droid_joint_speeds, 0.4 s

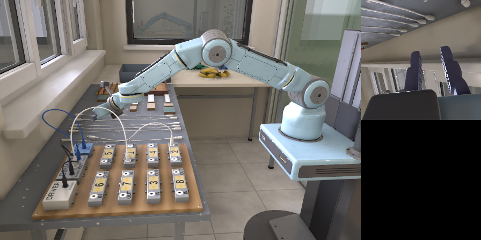R joints -8 62 -18 67 -67 19 -91, 841 -97 100, 67 -44 -60, 55 83 -1, 26. Torso joints 468. Camera 642 968 500, -10 -92 -37, -99 10 2

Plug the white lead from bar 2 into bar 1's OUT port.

[-0.36, 0.37, -0.99, -0.01, 0.05, -0.94, 0.99, 0.64, -0.001]
